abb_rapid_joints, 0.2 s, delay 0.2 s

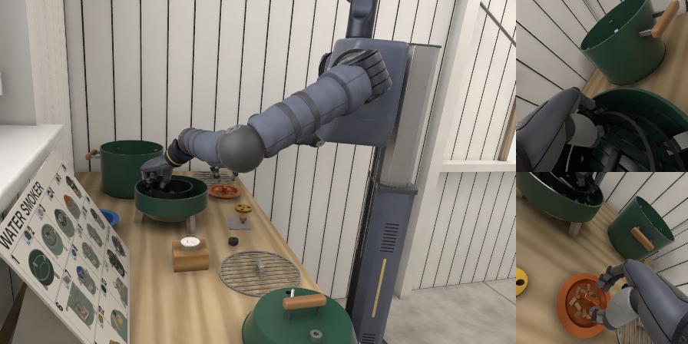R joints -1 38 -27 127 18 -71 25, 410 -173 816, 0 0 -100, 95 31 0, 35, tips 15 22 124, 23 72 126, 7 72 125, -10 40 66, -21 39 60. L joints 58 33 -84 95 26 -51 57, 588 65 831, 13 -5 -99, -92 36 -14, 0, tips 16 -42 123, 25 -52 125, 7 -52 125, -10 -43 56, -22 -42 51. Torso joints 717. Base. Camera 255 1116 1251, 3 -95 -30, -99 -6 8
T_ROB_R: MoveAbsJ [-0.7,37.5,-27.2,127.3,18.2,-70.8,25.2], vmax, fine, tool0;
T_ROB_R: g_MoveTo 34.6;
T_ROB_R: Set_thumb [15.1,22.2,124.3];
T_ROB_R: Set_index [23.4,71.6,125.7];
T_ROB_R: Set_middle [6.5,71.9,125.4];
T_ROB_R: Set_ring [-10.0,40.2,66.3];
T_ROB_R: Set_little [-21.3,38.8,60.1];
T_ROB_L: MoveAbsJ [58.3,33.0,-83.9,94.7,25.6,-50.6,57.4], vmax, fine, tool0;
T_ROB_L: g_MoveTo 0.0;
T_ROB_L: Set_thumb [15.6,-42.3,123.2];
T_ROB_L: Set_index [24.5,-52.1,125.4];
T_ROB_L: Set_middle [6.6,-52.2,124.8];
T_ROB_L: Set_ring [-9.8,-43.2,56.1];
T_ROB_L: Set_little [-21.7,-41.6,51.0];
Set_torso [716.6];
Set_base [0.0,0.0,0.0];

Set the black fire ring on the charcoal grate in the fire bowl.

T_ROB_R: MoveAbsJ [-2.5,36.3,-28.1,123.1,15.5,-66.1,25.2], vmax, fine, tool0;
T_ROB_R: g_MoveTo 18.6;
T_ROB_R: Set_thumb [15.2,29.8,124.3];
T_ROB_R: Set_index [23.5,61.1,125.8];
T_ROB_R: Set_middle [6.5,63.2,125.4];
T_ROB_R: Set_little [-21.0,38.8,60.3];
T_ROB_L: MoveAbsJ [58.3,33.2,-83.9,94.9,25.7,-50.6,57.3], vmax, fine, tool0;
T_ROB_L: g_MoveTo 0.6;
T_ROB_L: Set_thumb [15.3,-39.1,123.5];
T_ROB_L: Set_index [23.9,-55.9,125.6];
T_ROB_L: Set_middle [7.2,-55.6,125.1];
T_ROB_L: Set_ring [-10.0,-43.0,55.9];
T_ROB_L: Set_little [-20.9,-40.8,51.7];
Set_base [0.1,0.0,0.0];
